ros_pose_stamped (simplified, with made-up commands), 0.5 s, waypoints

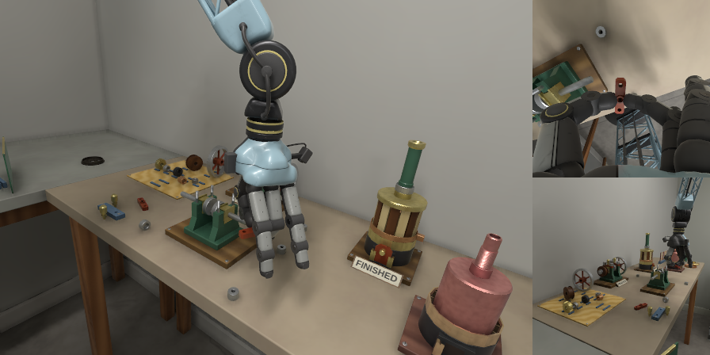R 510 -277 962, 1 0 -100, -62 -79 0, 8, tips 0 -18 158, 30 106 171, 0 13 160, -30 98 175. Base. Camera 68 -464 1253, 87 35 -36, 40 -91 9
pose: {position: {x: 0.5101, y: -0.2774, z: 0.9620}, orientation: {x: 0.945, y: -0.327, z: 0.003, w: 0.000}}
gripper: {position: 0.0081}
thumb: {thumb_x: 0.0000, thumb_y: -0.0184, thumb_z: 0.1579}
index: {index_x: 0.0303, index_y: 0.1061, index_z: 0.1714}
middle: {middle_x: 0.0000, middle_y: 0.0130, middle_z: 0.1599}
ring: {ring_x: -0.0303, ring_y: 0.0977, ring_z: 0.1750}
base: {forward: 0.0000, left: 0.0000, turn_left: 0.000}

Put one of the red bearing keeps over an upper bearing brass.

pose: {position: {x: 0.5609, y: -0.1956, z: 0.9949}, orientation: {x: 0.992, y: -0.128, z: -0.001, w: 0.004}}
gripper: {position: 0.0000}
thumb: {thumb_x: 0.0000, thumb_y: -0.0138, thumb_z: 0.1557}
index: {index_x: 0.0303, index_y: 0.0993, index_z: 0.1746}
middle: {middle_x: 0.0000, middle_y: 0.0050, middle_z: 0.1559}
ring: {ring_x: -0.0303, ring_y: 0.0955, ring_z: 0.1760}
base: {forward: 0.0001, left: 0.0000, turn_left: 0.000}
